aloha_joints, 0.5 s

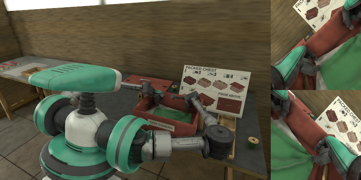R joints 101 65 -88 97 66 -46 31, 658 -280 858, 16 3 -99, 97 19 17, 8, tips 15 30 124, 15 63 126, 6 44 74, -10 41 66, -22 39 59. L joints 112 10 -103 80 54 -61 75, 656 -82 857, 17 -2 -99, -97 16 -17, 8, tips 15 -30 124, 15 -63 126, 6 -43 74, -10 -41 66, -22 -39 59. Torso joints 147. Base. Camera -276 -453 1499, 76 46 -47, 49 -87 -6
[1.962, 0.174, -1.796, 1.388, 0.942, -1.058, 1.306, 0.09, 0.015, -0.030, 0.124, 0.015, -0.063, 0.126, 0.006, -0.043, 0.074, -0.010, -0.041, 0.066, -0.022, -0.039, 0.059, 1.755, 1.127, -1.530, 1.700, 1.149, -0.810, 0.537, 0.08, 0.015, 0.030, 0.124, 0.015, 0.063, 0.126, 0.006, 0.044, 0.074, -0.010, 0.041, 0.066, -0.022, 0.039, 0.059, 0.147, 0.000, 0.000, 0.000]

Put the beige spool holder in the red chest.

[2.109, 0.214, -1.685, 1.465, 1.090, -1.199, 1.227, 0.08, 0.015, -0.031, 0.124, 0.015, -0.063, 0.126, 0.006, -0.043, 0.073, -0.010, -0.040, 0.066, -0.022, -0.040, 0.060, 1.927, 1.176, -1.466, 1.773, 1.290, -1.013, 0.483, 0.08, 0.015, 0.030, 0.125, 0.015, 0.062, 0.126, 0.006, 0.044, 0.075, -0.010, 0.041, 0.066, -0.021, 0.039, 0.059, 0.146, 0.000, 0.000, 0.000]
